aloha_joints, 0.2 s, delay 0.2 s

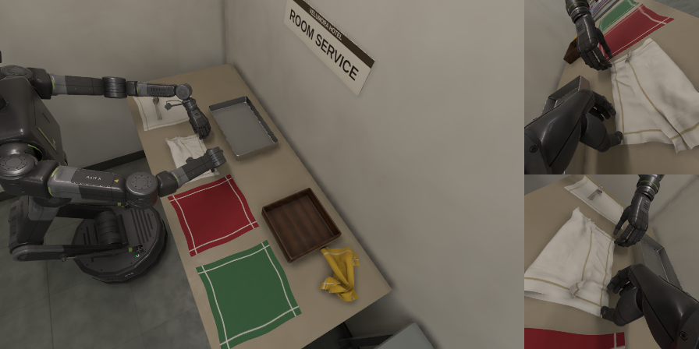R joints 77 29 -91 50 121 -57 -68, 600 -166 838, -1 1 -100, 26 96 0, 34, tips 15 22 125, 21 71 125, 4 71 125, -13 72 122, -27 74 109. L joints 65 11 -55 44 81 -67 -57, 608 49 838, -1 0 -100, -25 97 0, 33, tips 15 -23 124, 21 -71 125, 4 -71 125, -12 -72 122, -27 -74 109. Torso joints 307. Base. Camera 403 -901 1875, 31 47 -82, 89 -45 8
[1.134, 0.187, -0.955, 0.768, 1.417, -1.173, -0.988, 0.35, 0.015, -0.023, 0.124, 0.021, -0.071, 0.125, 0.004, -0.071, 0.125, -0.012, -0.072, 0.122, -0.027, -0.074, 0.109, 1.346, 0.499, -1.587, 0.869, 2.105, -0.989, -1.179, 0.35, 0.015, 0.022, 0.125, 0.021, 0.071, 0.125, 0.004, 0.071, 0.125, -0.013, 0.072, 0.122, -0.027, 0.074, 0.109, 0.307, 0.000, 0.000, 0.000]

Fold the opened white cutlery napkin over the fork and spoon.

[1.121, 0.186, -0.956, 0.768, 1.409, -1.154, -0.996, 0.35, 0.015, -0.023, 0.124, 0.021, -0.070, 0.126, 0.004, -0.071, 0.125, -0.012, -0.071, 0.122, -0.027, -0.074, 0.109, 1.334, 0.493, -1.587, 0.863, 2.097, -0.976, -1.184, 0.36, 0.015, 0.022, 0.125, 0.021, 0.071, 0.125, 0.004, 0.072, 0.125, -0.013, 0.072, 0.122, -0.027, 0.073, 0.109, 0.307, 0.000, 0.000, 0.000]
